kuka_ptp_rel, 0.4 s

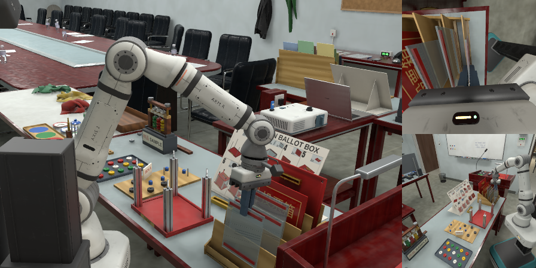R joints 87 17 107 -6 62 57, 67 -457 189, -9 11 -99, -63 76 14, 3. Torso joints 447. Base. Camera -964 -350 755, 95 1 -32, 2 -100 2

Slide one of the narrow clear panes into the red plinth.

PTP_REL {A1 3.80, A2 -9.41, A3 2.07, A4 4.59, A5 1.08, A6 -10.80}
GRIP(0.0)
